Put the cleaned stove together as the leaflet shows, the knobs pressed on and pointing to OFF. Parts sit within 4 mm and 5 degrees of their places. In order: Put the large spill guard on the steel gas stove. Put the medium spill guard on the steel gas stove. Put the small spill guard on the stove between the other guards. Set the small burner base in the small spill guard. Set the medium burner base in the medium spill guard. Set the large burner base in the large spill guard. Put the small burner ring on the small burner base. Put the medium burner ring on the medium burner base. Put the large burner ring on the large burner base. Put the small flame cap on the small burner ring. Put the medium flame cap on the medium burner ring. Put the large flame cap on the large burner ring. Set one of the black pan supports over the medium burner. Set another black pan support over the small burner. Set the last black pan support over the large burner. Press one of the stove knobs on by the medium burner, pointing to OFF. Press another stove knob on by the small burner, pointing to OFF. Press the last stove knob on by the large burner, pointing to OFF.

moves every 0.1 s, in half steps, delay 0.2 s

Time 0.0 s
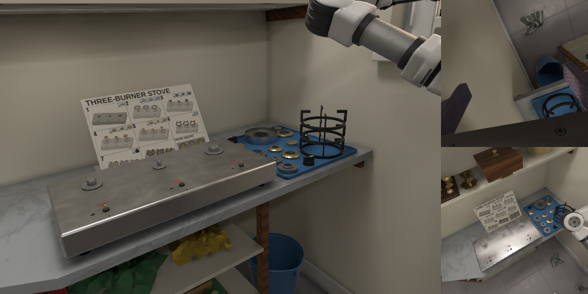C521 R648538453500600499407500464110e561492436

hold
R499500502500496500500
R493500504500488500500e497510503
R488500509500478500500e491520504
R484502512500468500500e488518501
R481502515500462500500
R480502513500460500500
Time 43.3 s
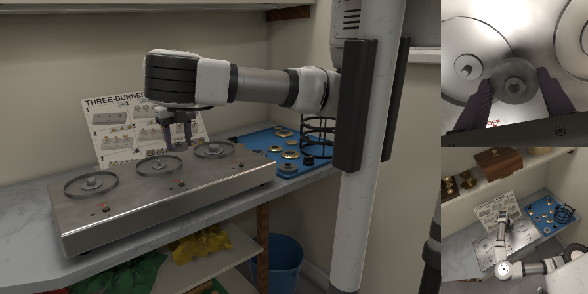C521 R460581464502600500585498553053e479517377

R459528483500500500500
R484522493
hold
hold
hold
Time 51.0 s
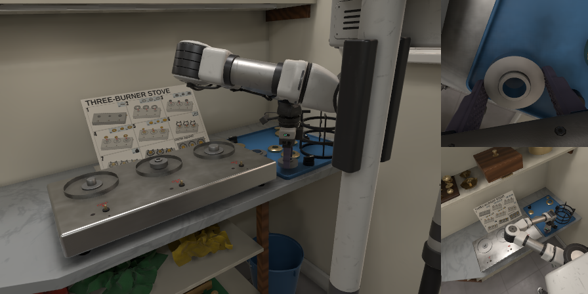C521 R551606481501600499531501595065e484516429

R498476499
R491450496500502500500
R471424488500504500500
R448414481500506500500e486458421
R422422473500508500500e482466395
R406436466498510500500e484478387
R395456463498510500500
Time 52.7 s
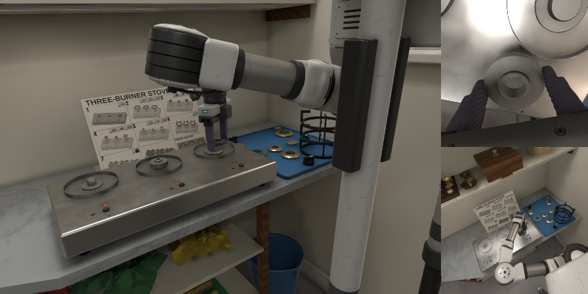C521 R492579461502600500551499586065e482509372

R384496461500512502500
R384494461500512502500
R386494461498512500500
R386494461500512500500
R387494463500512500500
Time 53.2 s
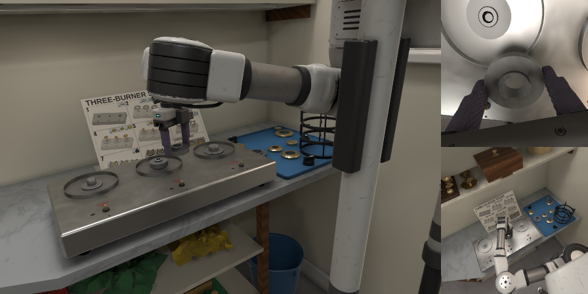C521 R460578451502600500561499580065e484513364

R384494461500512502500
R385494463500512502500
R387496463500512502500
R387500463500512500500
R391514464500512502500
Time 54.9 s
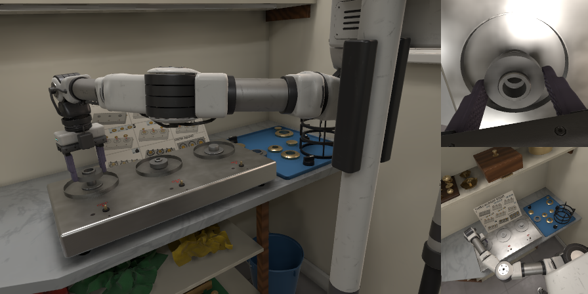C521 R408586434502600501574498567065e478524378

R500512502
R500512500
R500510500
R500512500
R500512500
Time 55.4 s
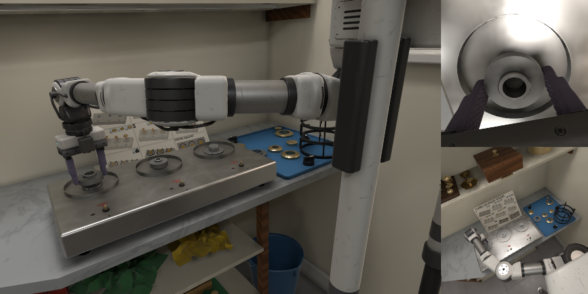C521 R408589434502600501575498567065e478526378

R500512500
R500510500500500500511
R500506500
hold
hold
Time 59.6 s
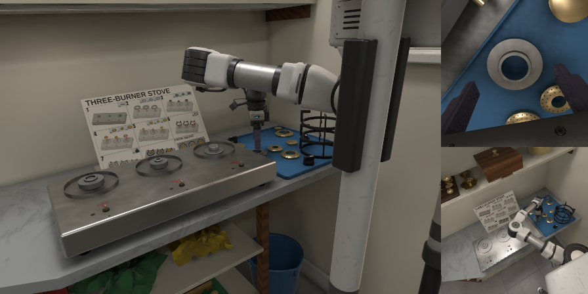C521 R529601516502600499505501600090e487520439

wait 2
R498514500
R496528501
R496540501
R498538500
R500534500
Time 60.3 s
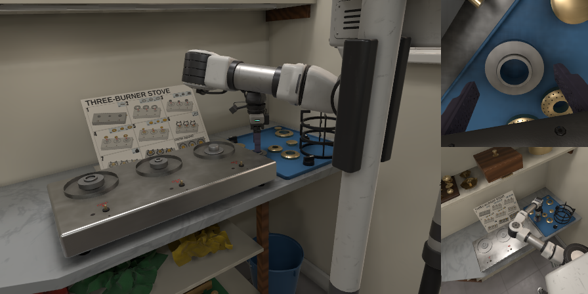C521 R529605516502600499505501600090e487523440

R500530500
R500518500
hold
hold
R500500500500500500460
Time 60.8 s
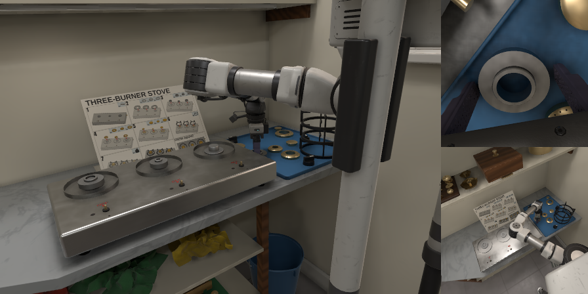C521 R529611516502600499505501600090e487526440

R500500500500500500460
R500500500500500500460
hold
hold
R500500500500500500460
R500498500500500500490
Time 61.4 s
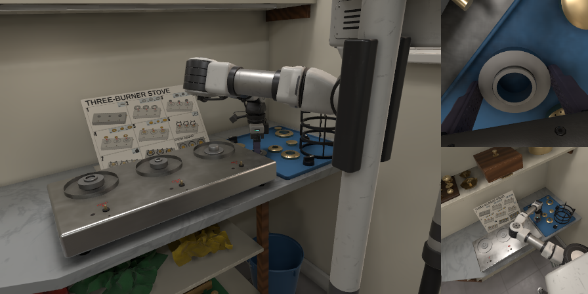C521 R529611516502600499505501600077e487526440

R500488500500500500490
R500476500500500500490
R500470500
R498472500
R498484500
R500494500
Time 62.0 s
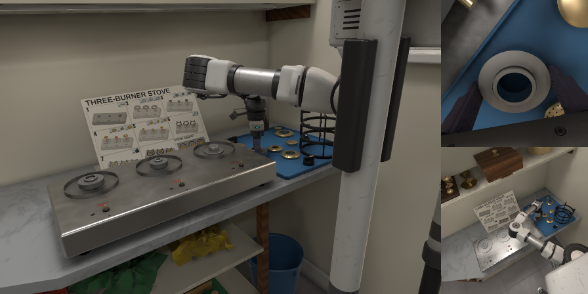C521 R529607516501600499505501600077e487523440

hold
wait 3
R498478499
R492452494500504500500
R478426485500514500500
R465418473498526500500
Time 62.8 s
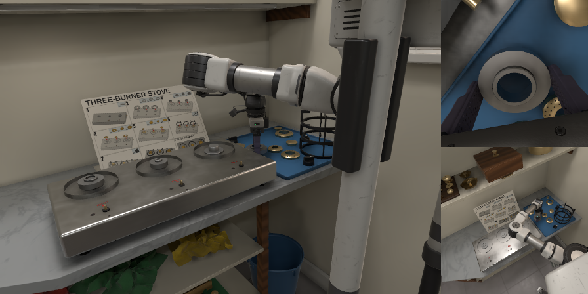C521 R529604515502600499506501600077e487520438

R453426464500534500500
R447444457500538500500
R444460455500538500500
R443470456498540500500
R445476457498540500500
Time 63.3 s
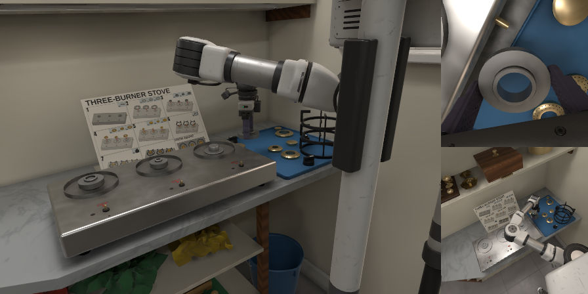C521 R518587508501600500531500595077e483512425

R444480455498540500500
R444480455500540500500
R443480456500540498500
R445480457500540498500
R445484457500538500500e491510445
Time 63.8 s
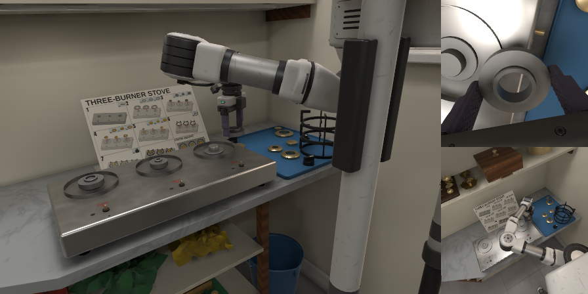C521 R504581497501600499561500579077e479511410

R445500459500538500500
R450518460500534500500
R467534473500524500500
R485538487500512502500
R495528497
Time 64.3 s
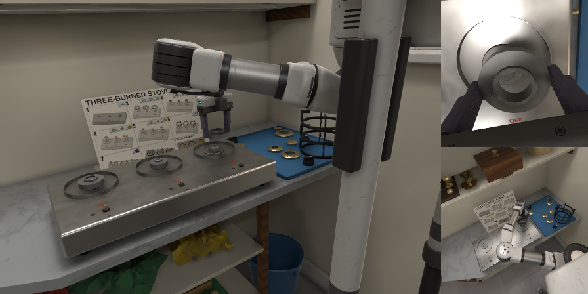C521 R492580488502600500582499558077e478514399

hold
R500500500
hold
hold
R500500500500500498500
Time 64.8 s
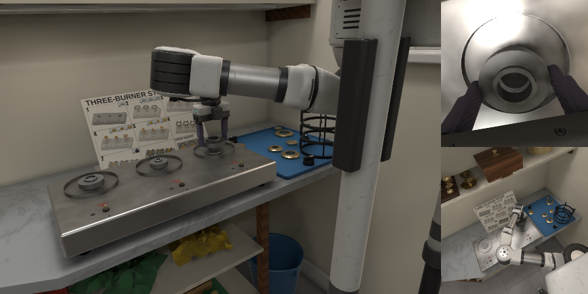C521 R490586486501600500585499553077e477517398

R500504502
R500508502
R500512502500502500500
R500510500
R500510500
R500510500
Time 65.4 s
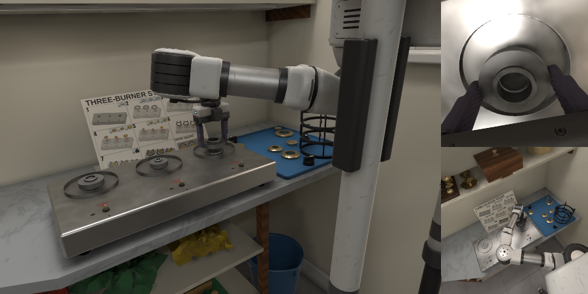C521 R490588486502600500585499553077e477518398

R502512500
R502510500
R500510500
R500508500500500500511
hold
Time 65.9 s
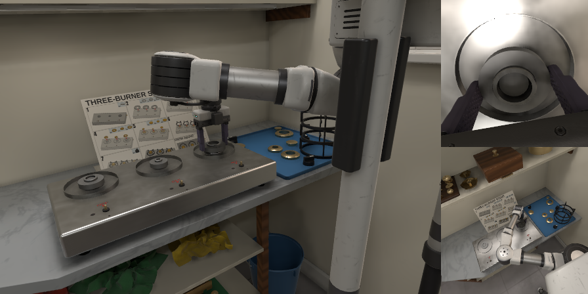C521 R490590486502600500585499553077e477519398

hold
hold
hold
hold
R500478500
R505458505500498500500
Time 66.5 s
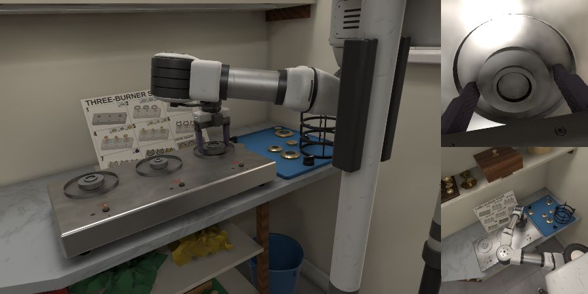C521 R490591486502600500585499553088e477519398

R525444521500494500500
R552448537500492500482
R574470555500488500500
R586496562500486500500
R589514566500484500500
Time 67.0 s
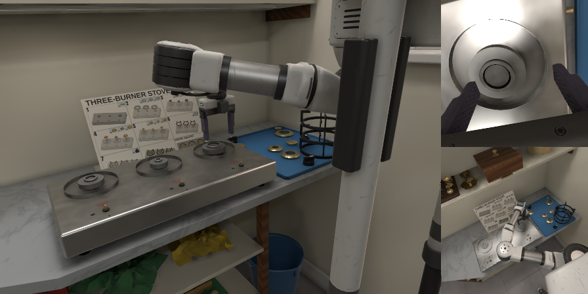C521 R499580493502600500582499557088e478513405

R589520566500484500500
R590522568500484500500
R590524568500484500500
R589524566500484500500
R589522566502486500500
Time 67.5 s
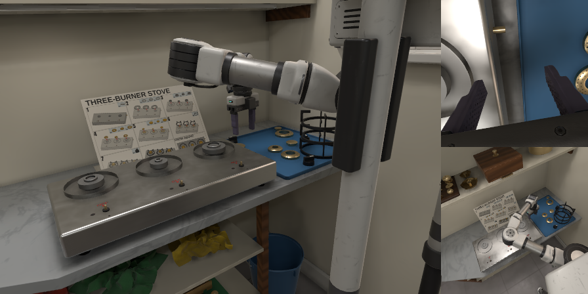C521 R521585509501600498573500568070e484514429

R589524566502486500500
R587530564502486500500
R579544558500486500500
R564556547500488500500e542540564
R540556530
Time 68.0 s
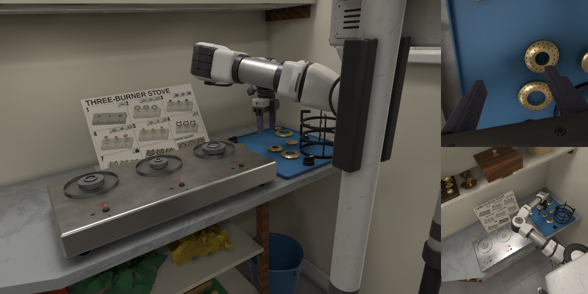C521 R543593524502600498564500577070e495519450

R518548514
R503528503
hold
hold
hold
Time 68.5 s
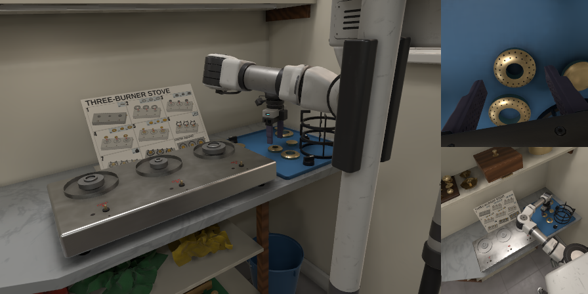C521 R548602528502600498562500579070e499525456

R502518501502498501500
R502538501
R502550500
R500544500
R500526500
hold
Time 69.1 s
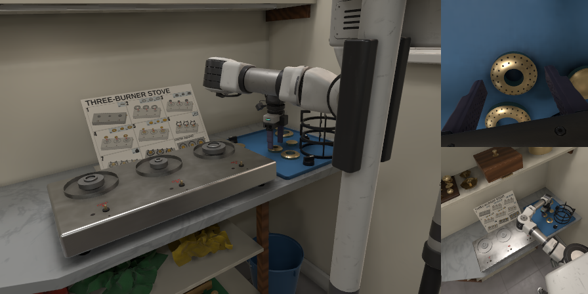C521 R549609528501600499561500579070e499529457

hold
R500500500500500500460
R500500500500500500460
R500500500500500500460
R500500500500500500460
R500500500500500500490
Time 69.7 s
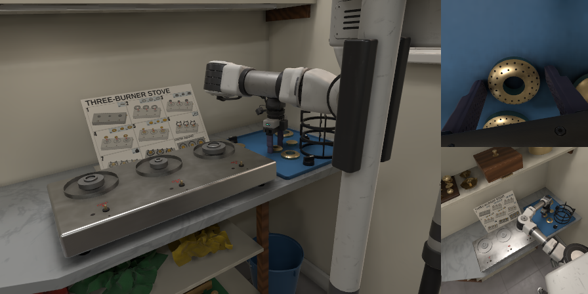C521 R549612528501600499561500579059e499529457

R500500500500500500490
R500498500500500500490
R500488500
R500476500
R500472500
R500474500
R500484500
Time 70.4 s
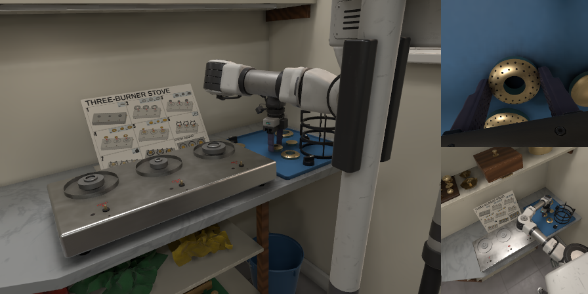C521 R549609528501600500561500579057e499527456

R500492500
hold
hold
R498478499
R493454496
R476428485500502500500
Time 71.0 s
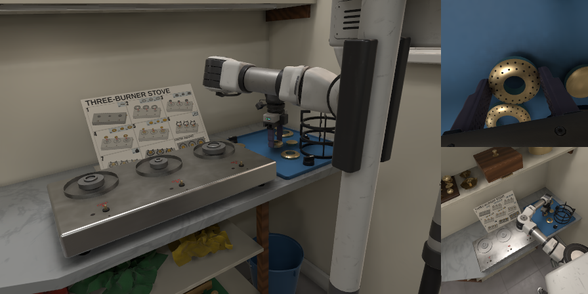C521 R549606528501600499561500579057e499526456

R458418471500506500500
R439424457500508500500
R424438446498508500500
R414454440498508500500
R409466437498508500500
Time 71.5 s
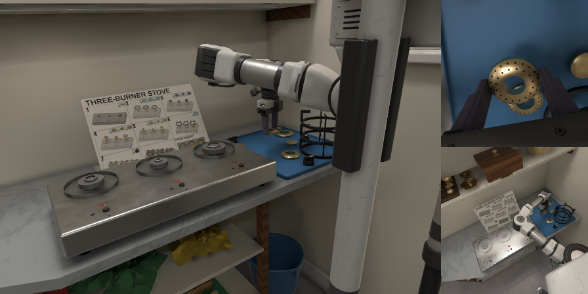C521 R539589522501600500564499577057e491516444

R409476435500508500500
R407484435500510500500e465496410
R407490435498510500500e469502411
R405494434498510500500
R407496433498510500500
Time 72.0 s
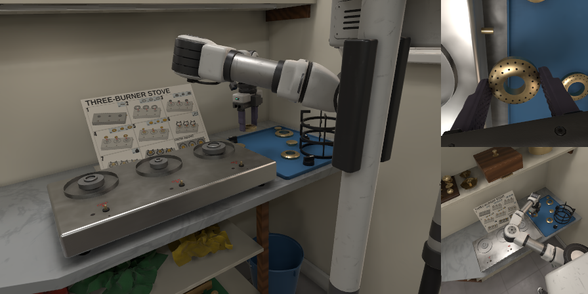C521 R517582506501600500570499571057e481513421

R405496434500510500500
R407498435500510500500
R407498435500508500500
R407498435500508500500
R405498434498510500500
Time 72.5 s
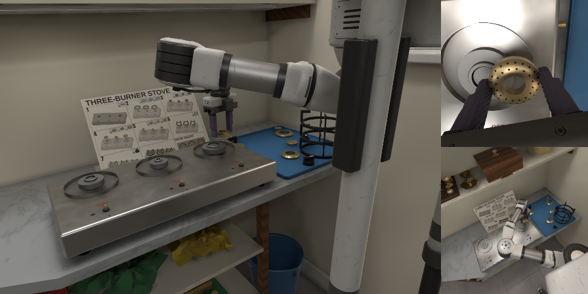C521 R495581492501600500575499566057e478513404

R405498434498510500500
R407498433500510500500
R407496433500508500500
R407496433500510500500
R409502437498510500500e505516458
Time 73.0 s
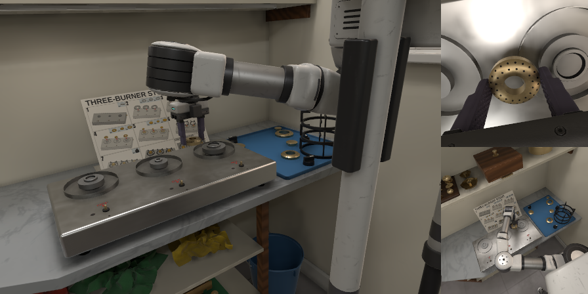C521 R470581474501600500581499559057e478515383

R417508441500508500500
R439520459500506500500
R464526476
R488520493
R498508499
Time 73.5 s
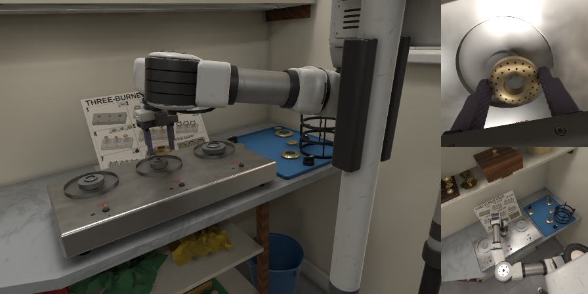C521 R450583461502600500585498553057e479519376

R500500500
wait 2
R500500500
R500504500
R500508500
R500510500
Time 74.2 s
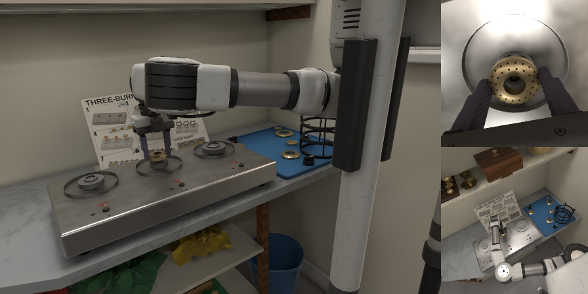C521 R449585460501600500585499553057e479520376

R500510500
R500510500
R500508500500500500512
hold
R500502500
